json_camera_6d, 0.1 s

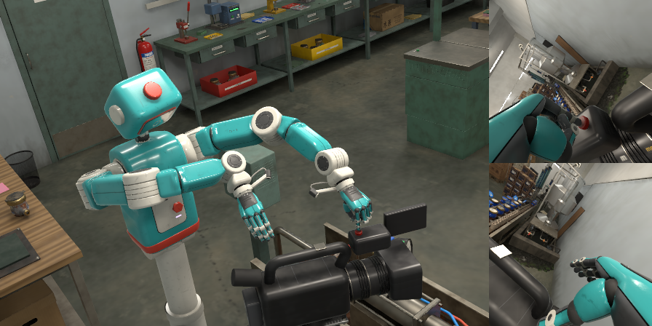R 50 148 1191, 42 86 30, 15 26 -95, 63, tips 10 -8 81, 14 70 82, 2 70 82, -8 70 80, -18 67 69. L 259 146 1212, 23 93 29, -40 -18 90, 0, tips 14 -29 53, 11 -32 82, 4 -29 49, -7 -27 44, -15 -26 39. Camera 2224, -14 -87 -48
{"right": {"position": [0.050, 0.148, 1.191], "rotation": [0.893, -0.449, 0.020, 0.151, 0.258, -0.954], "gripper": 0.063, "thumb": [0.010, -0.008, 0.081], "index": [0.014, 0.070, 0.082], "middle": [0.002, 0.070, 0.082], "ring": [-0.008, 0.070, 0.080], "little": [-0.018, 0.067, 0.069]}, "left": {"position": [0.259, 0.146, 1.212], "rotation": [-0.887, 0.321, -0.333, -0.403, -0.185, 0.896], "gripper": 0.000, "thumb": [0.014, -0.029, 0.053], "index": [0.011, -0.032, 0.082], "middle": [0.004, -0.029, 0.049], "ring": [-0.007, -0.027, 0.044], "little": [-0.015, -0.026, 0.039]}}

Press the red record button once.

{"right": {"position": [0.051, 0.148, 1.189], "rotation": [0.893, -0.450, 0.019, 0.150, 0.257, -0.955], "gripper": 0.063, "thumb": [0.010, -0.008, 0.081], "index": [0.014, 0.070, 0.082], "middle": [0.002, 0.070, 0.082], "ring": [-0.009, 0.070, 0.080], "little": [-0.018, 0.068, 0.068]}, "left": {"position": [0.260, 0.110, 1.202], "rotation": [-0.887, 0.321, -0.331, -0.402, -0.187, 0.896], "gripper": 0.000, "thumb": [0.014, -0.030, 0.054], "index": [0.011, -0.032, 0.082], "middle": [0.004, -0.029, 0.050], "ring": [-0.007, -0.027, 0.044], "little": [-0.014, -0.026, 0.039]}}
